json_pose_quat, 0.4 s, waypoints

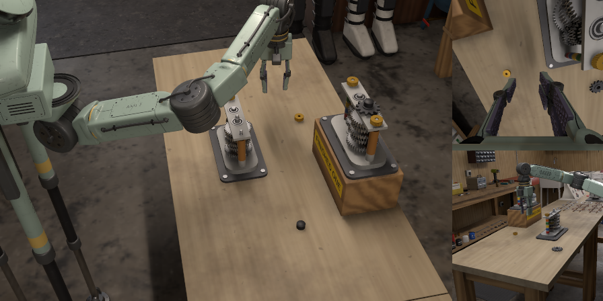R 798 105 154, 0 0 -100, -97 24 0, 44. Base. Camera 459 -1108 1054, 11 73 -68, 98 -19 -4
{"arm": {"position": [0.798, 0.105, 0.154], "rotation": [0.001, -0.615, 0.788, 0.000], "gripper": 0.044}, "base": [0.000, 0.000, 0.000]}

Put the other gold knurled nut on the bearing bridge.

{"arm": {"position": [0.827, 0.108, 0.135], "rotation": [0.000, -0.774, 0.633, 0.001]}}
